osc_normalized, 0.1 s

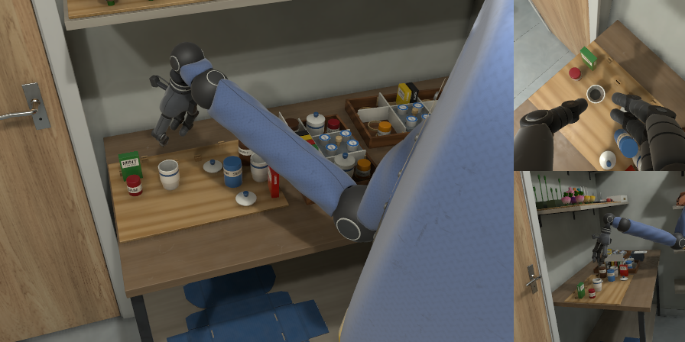R 902 -282 199, 35 -2 -94, 8 -100 5, 39, tips 0 -32 177, 15 30 178, -15 30 178. Base. Camera 2 521 1021, 48 -62 -63, -80 -60 -2

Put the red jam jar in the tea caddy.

[0.097, 0.100, -0.015, 0.041, 0.008, -0.068, 0.48, 0.000, 0.000, 0.000, 0.000, 0.000, 0.000, 0.000, 0.000, 0.000, 0.000, 0.000, 0.000]
